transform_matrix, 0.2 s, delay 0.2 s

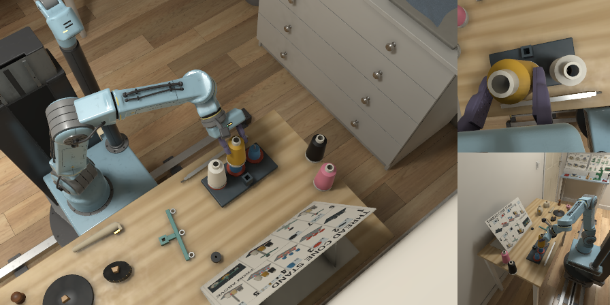R 390 381 167, 66 -1 -75, 0 -100 0, 47. Base. Camera 846 40 1228, -37 28 -88, 61 79 -1
matrix: 0.754 -0.004 0.657 0.390 0.000 -1.000 -0.006 0.381 0.657 0.005 -0.754 0.167; gripper: 0.047
base: 0.000 0.000 0.000

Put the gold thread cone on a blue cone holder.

matrix: 0.755 -0.003 0.656 0.390 0.000 -1.000 -0.004 0.381 0.656 0.003 -0.755 0.121; gripper: 0.038
